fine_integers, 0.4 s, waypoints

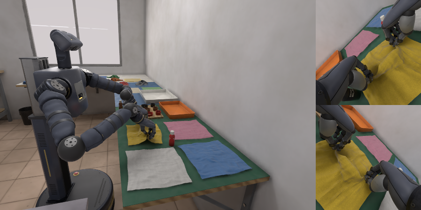R 528 -162 33, 0 5 -100, 87 49 3, 0, tips 20 53 118, 23 61 127, 4 55 124, -13 52 122, -27 53 109. L 496 -7 34, 2 -5 -100, -99 11 -3, 0, tips 15 -38 122, 21 -49 125, 8 -48 123, -12 -47 122, -28 -49 109. Base. Camera 518 -1020 522, 8 94 -33, 100 -7 3
52804,-16173,3320,-15704,-26949,-723,0,2001,5332,11808,2271,6130,12698,430,5485,12379,-1283,5152,12179,-2716,5324,10945,49631,-719,3431,20802,-23338,790,0,1461,-3835,12237,2133,-4907,12526,757,-4800,12287,-1236,-4715,12191,-2799,-4923,10936,0,0,0

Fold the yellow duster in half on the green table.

52756,-16189,5340,-15758,-27062,-832,0,2111,7844,10119,1881,3085,11293,479,4613,11927,-1284,5099,12179,-2704,5322,10945,49608,-646,5451,20890,-23443,894,0,2124,-7617,10032,1799,-2330,11168,530,-3961,11901,-1236,-4707,12190,-2791,-4919,10937,-1,0,0
